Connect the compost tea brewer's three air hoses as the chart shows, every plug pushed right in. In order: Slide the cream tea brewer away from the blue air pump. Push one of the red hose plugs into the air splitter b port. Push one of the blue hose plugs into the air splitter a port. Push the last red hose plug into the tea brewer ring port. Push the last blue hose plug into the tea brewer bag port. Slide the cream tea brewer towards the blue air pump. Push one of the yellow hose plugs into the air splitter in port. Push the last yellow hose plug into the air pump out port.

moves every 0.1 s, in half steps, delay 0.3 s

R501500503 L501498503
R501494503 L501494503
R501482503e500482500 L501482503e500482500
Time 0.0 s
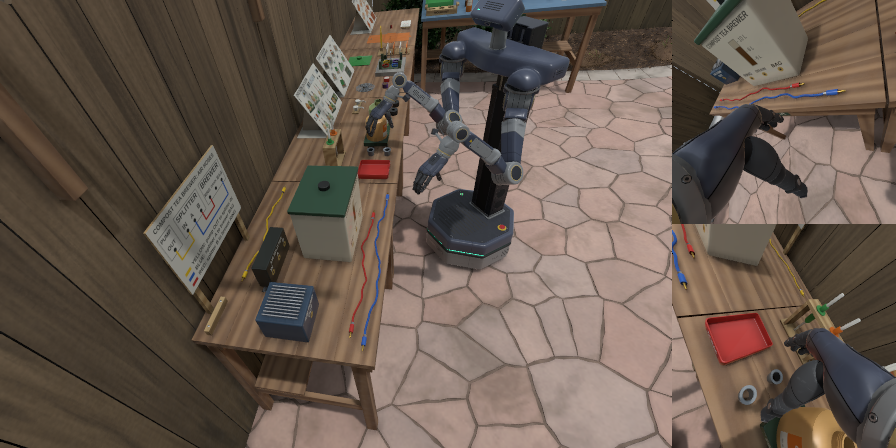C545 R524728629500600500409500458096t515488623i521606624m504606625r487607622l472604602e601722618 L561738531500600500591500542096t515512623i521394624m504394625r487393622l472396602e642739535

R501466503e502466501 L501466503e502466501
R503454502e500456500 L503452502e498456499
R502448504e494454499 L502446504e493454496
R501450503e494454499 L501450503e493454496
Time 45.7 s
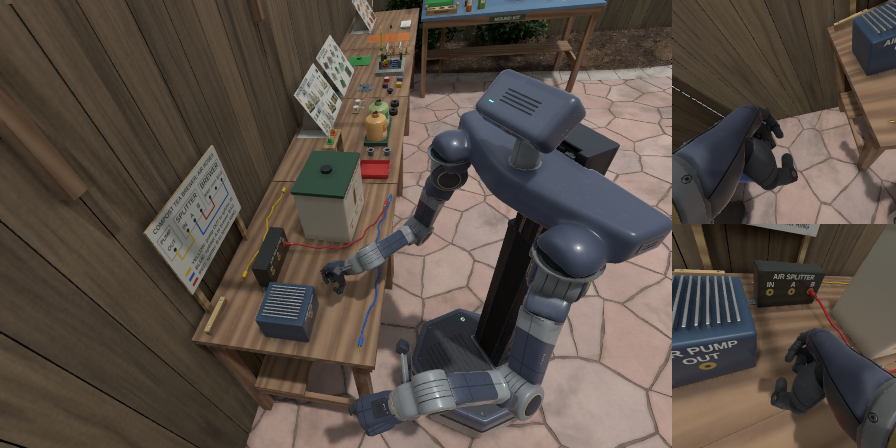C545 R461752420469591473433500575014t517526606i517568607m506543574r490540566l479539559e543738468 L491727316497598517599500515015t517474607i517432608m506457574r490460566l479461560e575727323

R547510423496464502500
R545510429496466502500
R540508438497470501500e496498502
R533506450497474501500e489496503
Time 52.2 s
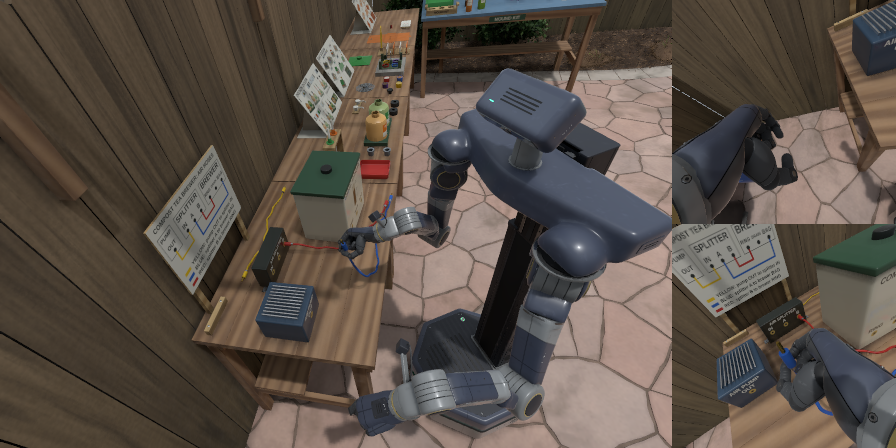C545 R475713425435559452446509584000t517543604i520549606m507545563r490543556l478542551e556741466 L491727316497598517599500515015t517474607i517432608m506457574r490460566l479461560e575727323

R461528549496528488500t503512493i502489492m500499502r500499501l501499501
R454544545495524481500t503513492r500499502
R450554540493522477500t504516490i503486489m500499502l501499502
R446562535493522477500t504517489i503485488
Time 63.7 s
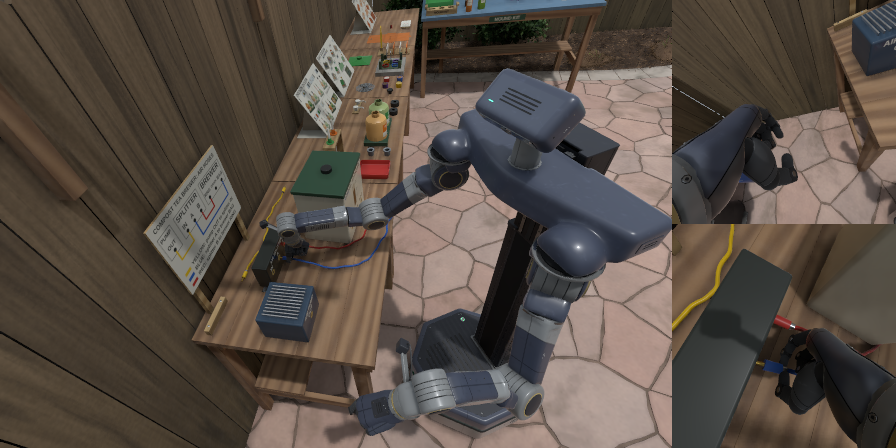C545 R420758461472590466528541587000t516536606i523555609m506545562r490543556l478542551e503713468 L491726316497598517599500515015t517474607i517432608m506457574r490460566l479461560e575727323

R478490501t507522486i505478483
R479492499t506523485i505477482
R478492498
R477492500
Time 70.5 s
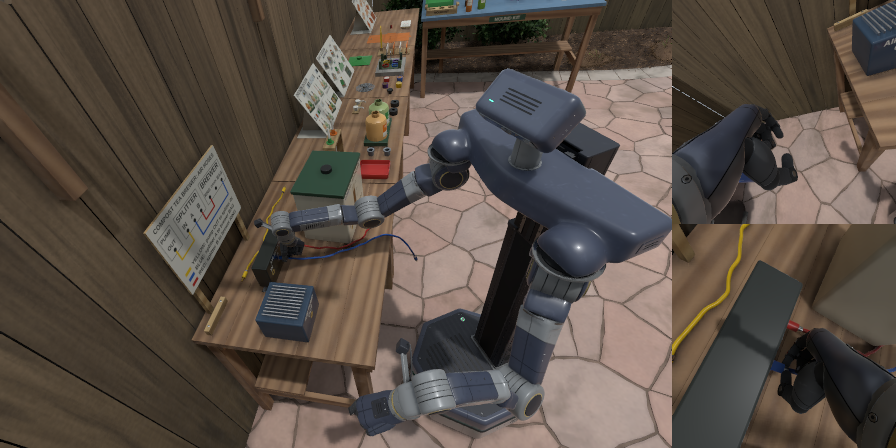C545 R416756461472590466528541587000t514539606i518557609m506545562r490543556l478542551e500709467 L491726316497598517599500515015t517474607i517432608m506457574r490460566l479461560e575727323

hold
hold
hold
hold
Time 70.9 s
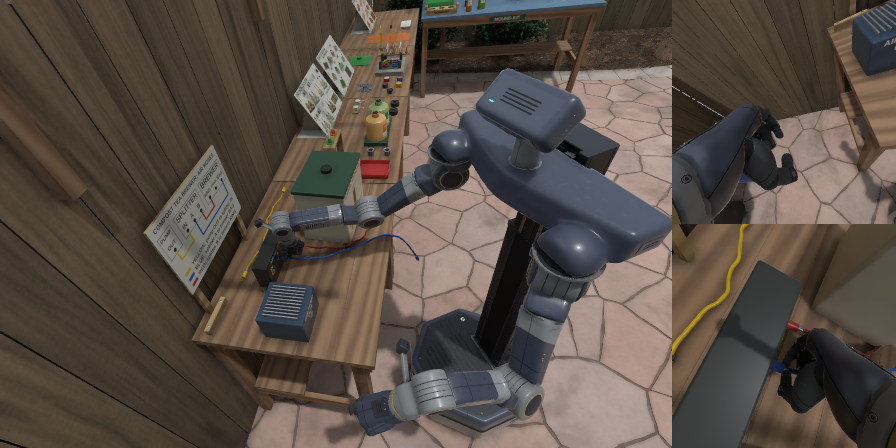C545 R416756461472590466528541587000t514539606i518557609m506545562r490543556l478542551e500709467 L491726316497598517599500515015t517474607i517432608m506457574r490460566l479461560e575727323

Ri506475481l500499500
Rt506515490i504482487m500499503r500499502l500499501
Rt504501498i501498495m500498507r500499504l501498505
Rt503490500i499509498m500500508r500498508l501497506
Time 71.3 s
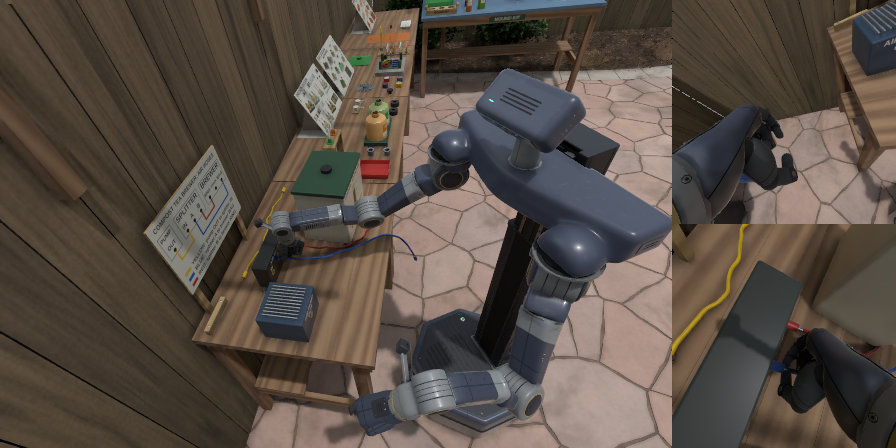C545 R416756461472590466528541587000t514539606i518557609m506545562r490543556l478542551e500709467 L491726316497598517599500515015t517474607i517432608m506457574r490460566l479461560e575727323

Rt503488502i498511499m500500509r500499505l501498506
Rt504487502i498511500
Rt501494501i499505500r500500502
Rt501499500i500501500l500500502
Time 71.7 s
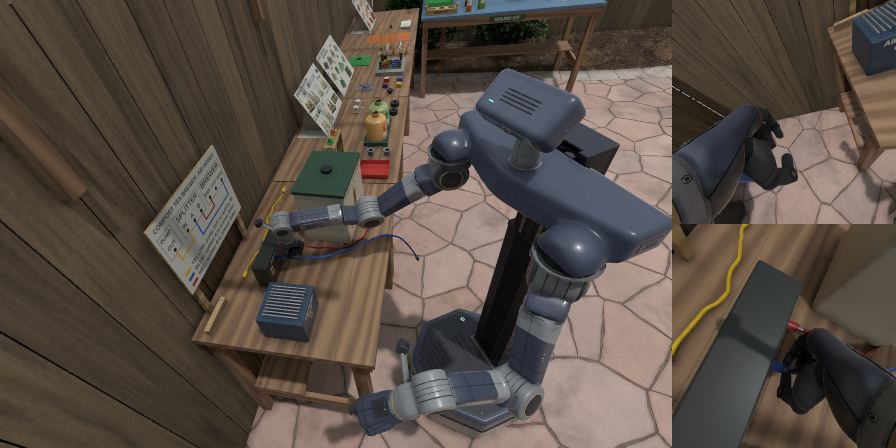C545 R416756461472590466527541587004t515534605i518561607m506544570r490541562l479539556e500709467 L491726316497598517599500515015t517474607i517432608m506457574r490460566l479461560e575727323

Rt500501500r500500502
R504498500i500499501r500500502
Ri500499500
R504496500r500499501
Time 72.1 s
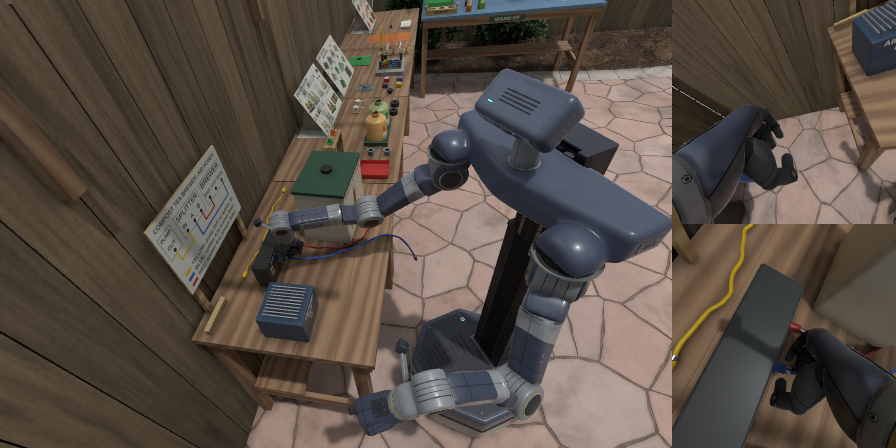C545 R415756461472590466527541587016t517525607i517569607m506544574r490541564l478539559e500708467 L491726316497598517599500515015t517474607i517432608m506457574r490460566l479461560e575727323

R506492501
R510486503
R512478503
R515472502
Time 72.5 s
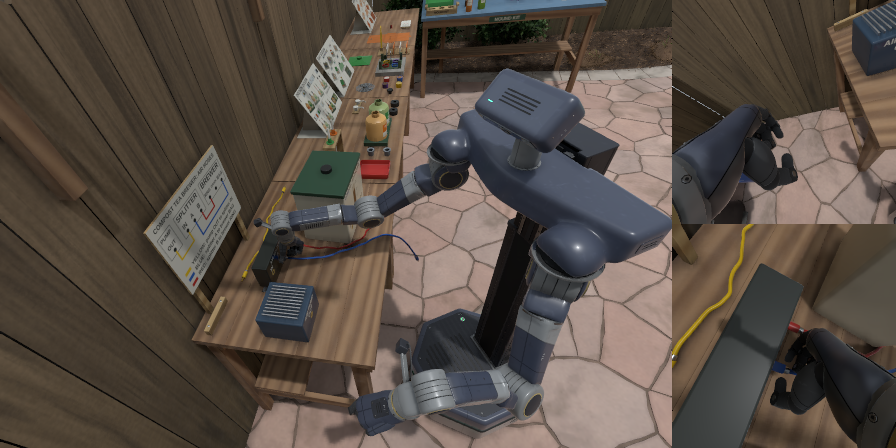C545 R416756461472590466527541587015t517526607i517568608m506544574r490540566l478539560e500709467 L491727316497598517599500515015t517474607i517432608m506457574r490460566l479461560e575727323

R521468501502496501500e504506512
R527468493504492500500e509510512
R532470486506488501500
R534476479508482502500
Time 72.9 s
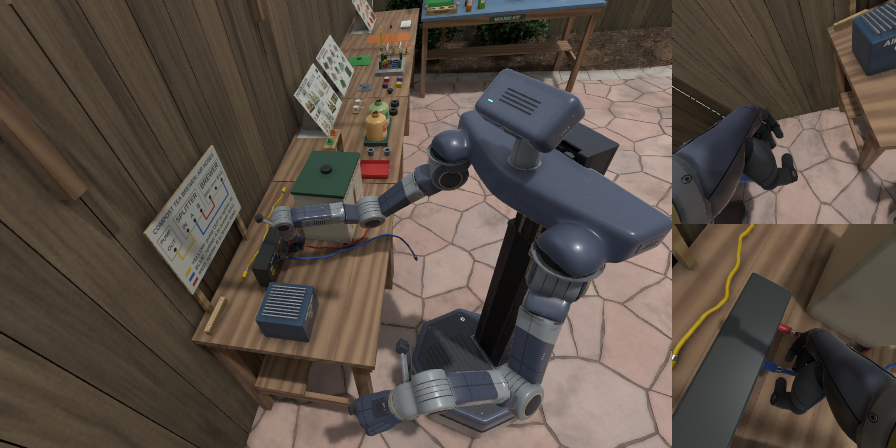C545 R418751462472590466527541587015t517526607i517568608m506544574r490540566l478539560e501710468 L491726316497598517599500515015t517474607i517432608m506457574r490460566l479461560e575727323

R538482472512478503500
R540488466514474504500
R541492459515470507500
R542494458514468508500
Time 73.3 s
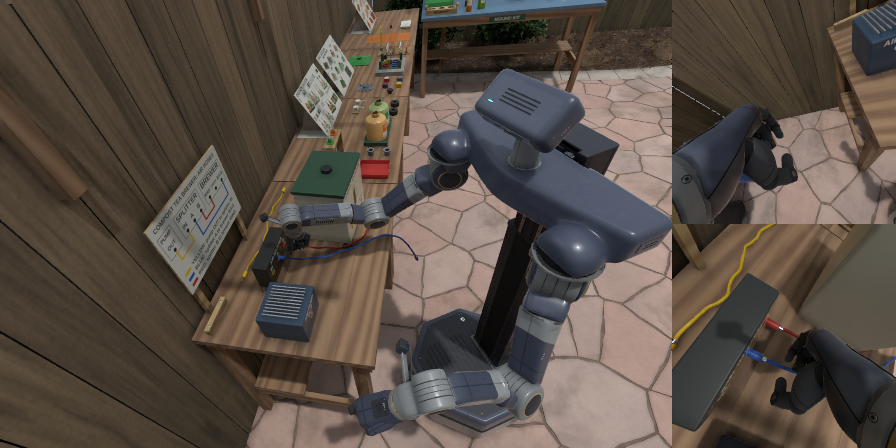C545 R425745458474591468516536592015t517526607i517568608m506544574r490540566l478539560e504714470 L491726316497598517599500515015t517474607i517432608m506457574r490460566l479461560e575727323

R545496457514466508500
R547496454514466508500
R549496450511466509500e532524505
R553496448508466510500e534524506
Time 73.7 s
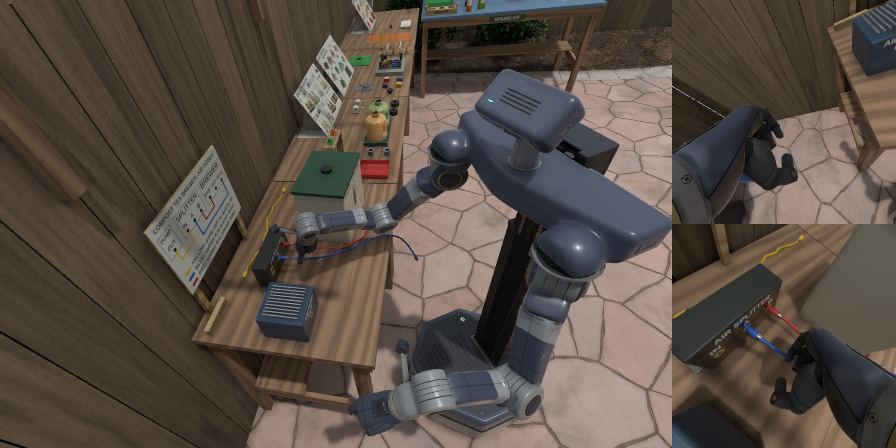C545 R434743449476593473492526596015t517526607i517568608m506544574r490540566l478539560e511721470 L491726316497598517599500515015t517474607i517432608m506457574r490460566l479461560e575727323

R558496446506466509500e536526503
R561496441505464508500e538524500
R564498441504464509500e539522498
R565498439502464508500
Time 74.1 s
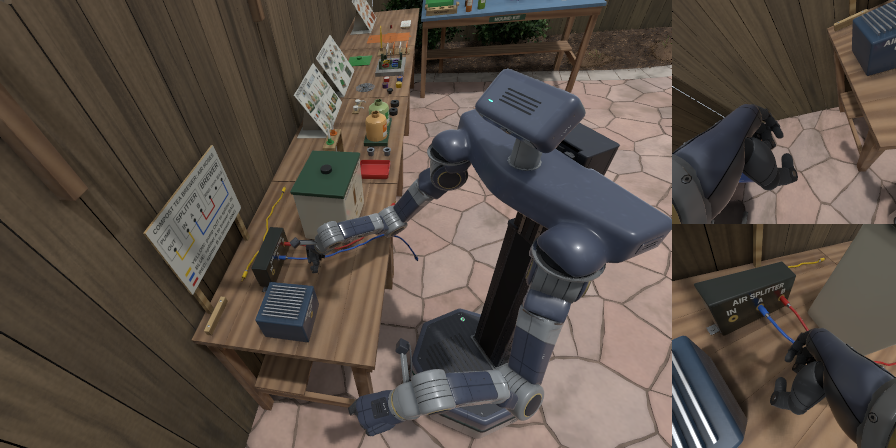C545 R445743438475593474465516592015t517526607i517568608m506544574r490540566l478539560e519727471 L491727316497598517599500515015t517474607i517432608m506457574r490460566l479461560e575727323

R565496439502464508500
R566496437502464508500
R566498437500464507500
R566498437499464509500e533514499
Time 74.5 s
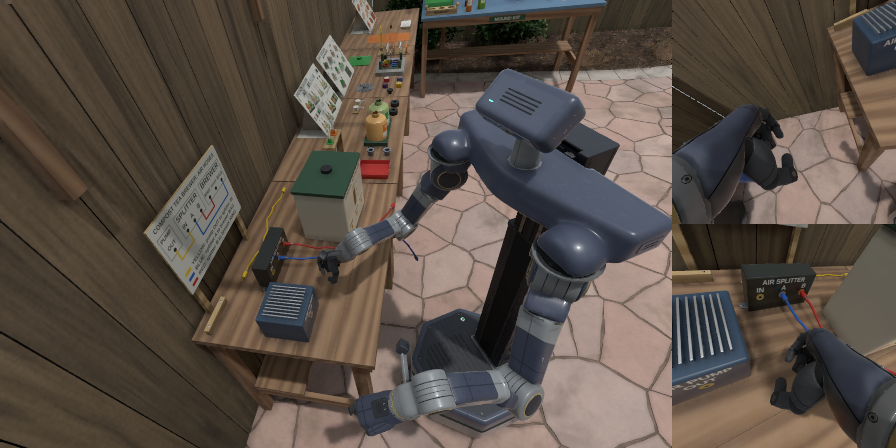C545 R460742424477593470440511579015t517526607i517568608m506544574r490540566l478539560e528732471 L491727316497598517599500515015t517474607i517432608m506457574r490460566l479461560e575727323

R567496440499466509500
R561496446499468509500
R554498449499470506500
R544498459498476503500
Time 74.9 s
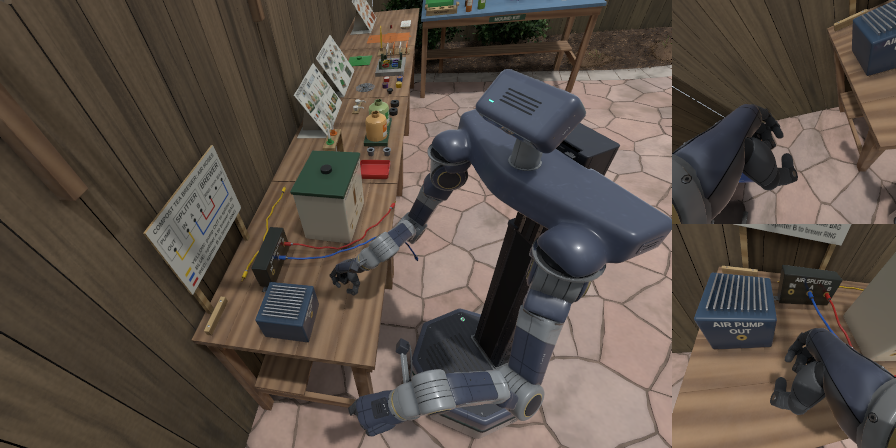C545 R474741410480591465420505560015t517526607i517568608m506544574r490540566l478539560e536736470 L491727316497598517599500515015t517474607i517432608m506457574r490460566l479461560e575727323

R535498470498480503500
R525500478498486503500
R517500487498490503500
R509498494
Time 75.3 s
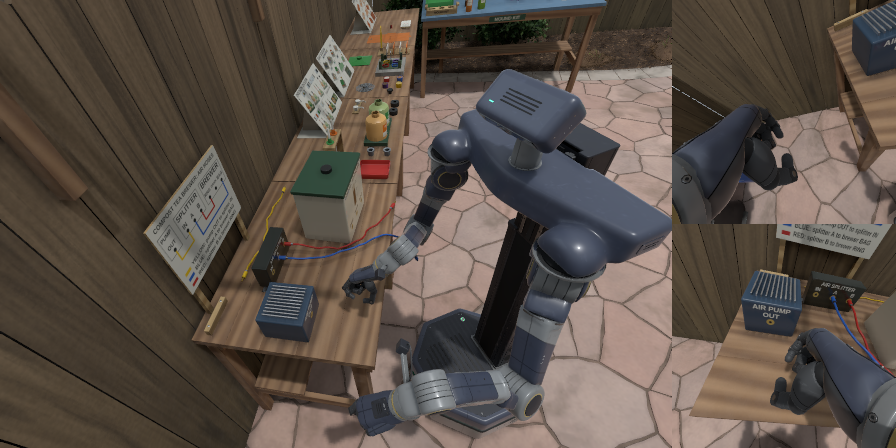C545 R485741399483590461409501542015t517526607i517568608m506544574r490540566l478539560e542738468 L491726316497598517599500515015t517474607i517432608m506457574r490460566l479461560e575727323

hold
R502500501
hold
hold
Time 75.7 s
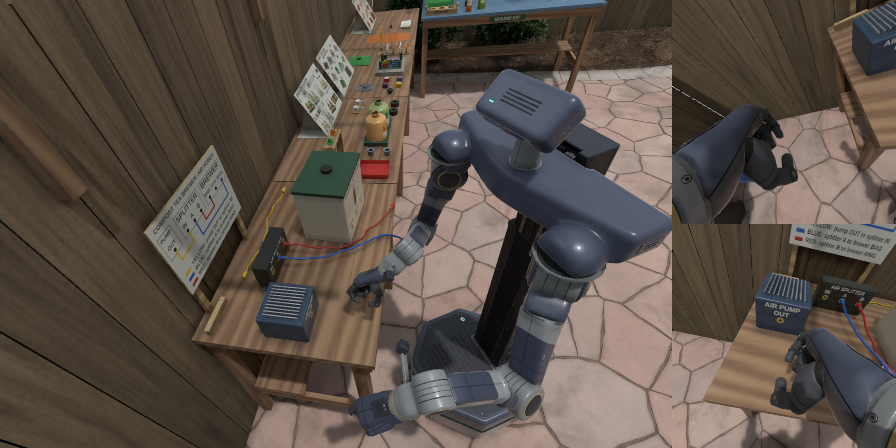C545 R488741396484590459407500536015t517526607i517568608m506544574r490540566l478539560e546739468 L491726316497598517599500515015t517474607i517432608m506457574r490460566l479461560e575727323

B498497499
B495492498
R501498505500500500500 B491486497
R502498508 B488481496
B484476495
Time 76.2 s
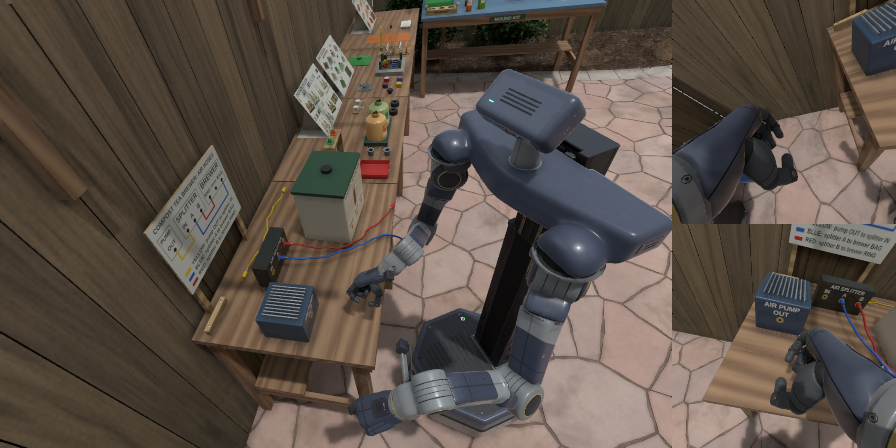C545 R488741397484590459407500536015t517526607i517568608m506544574r490540566l478539560e546739469 L491727317497598518599500514015t517474607i517432608m506457574r490460566l479461560e575727324

B481470494
B478465493
B475462492
B472458491
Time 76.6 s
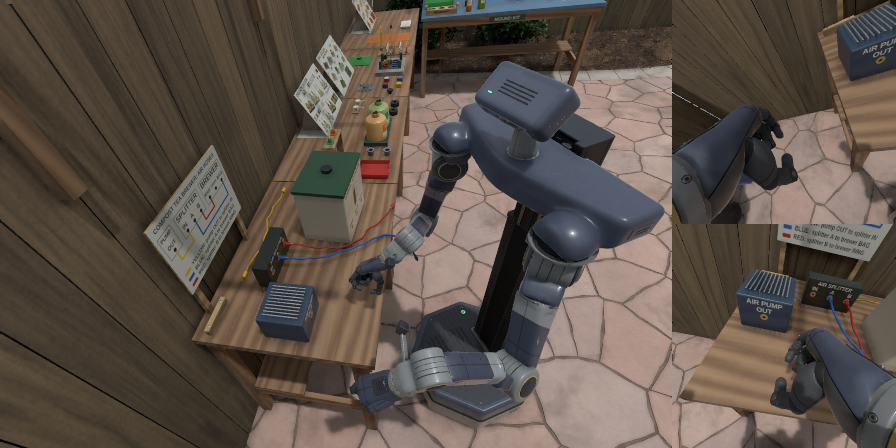C545 R491741409484590459407500538015t517526607i517568608m506544574r490540566l478539560e549739479 L492727330498598517599500513015t517474607i517432608m506457574r490460566l479461560e576727333

B469454490
B467450489
B466447489
B464445488
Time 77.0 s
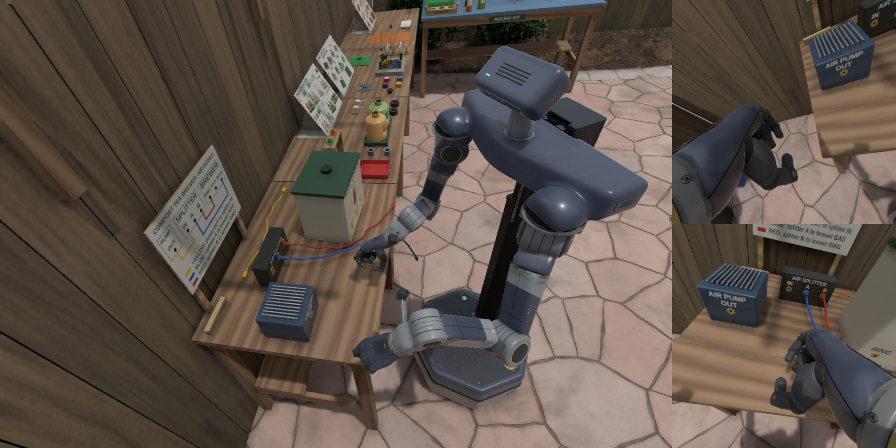C545 R496741433482590460408500540015t517526607i517568608m506544574r490540566l478539560e555739499 L495727353498598518599500511015t517474607i517432608m506457574r490460566l479461560e579727353

B463444488
B462442488
B461441487
B461441487
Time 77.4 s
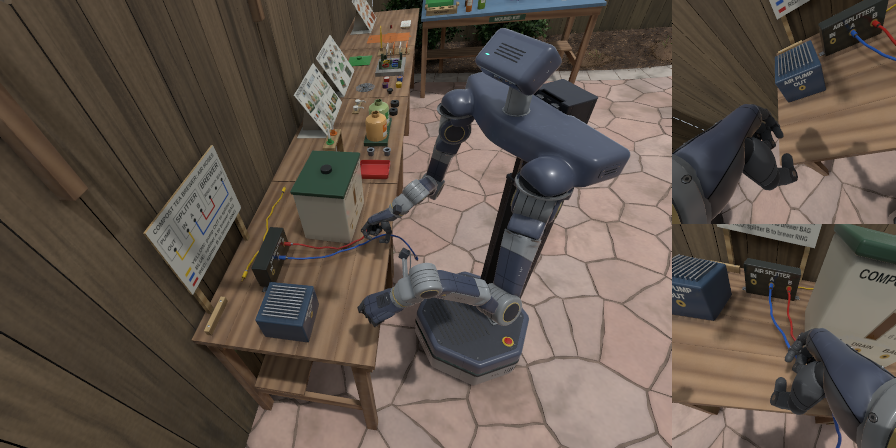C545 R504741468481590460410500544015t517526607i517568608m506544574r490540566l478539560e568739536 L500727389499598517600500506015t517474607i517432608m506457574r490460566l479461560e585727389

B461441487
B461441488
B462443488
B464445488
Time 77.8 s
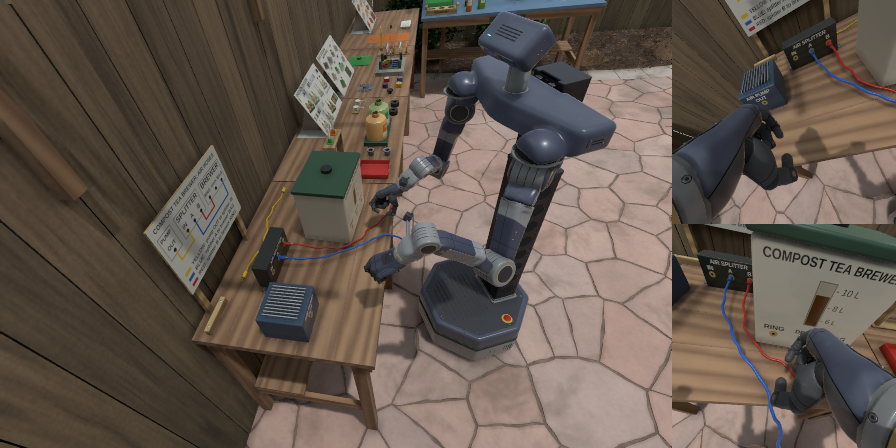C545 R513741499479590461412500547015t517526607i517568608m506544574r490540566l478539560e577739560 L506726419499598517600500503015t517474607i517432608m506457574r490460566l479461560e590727412

B466447488
B467450489
B469453490
B471456491
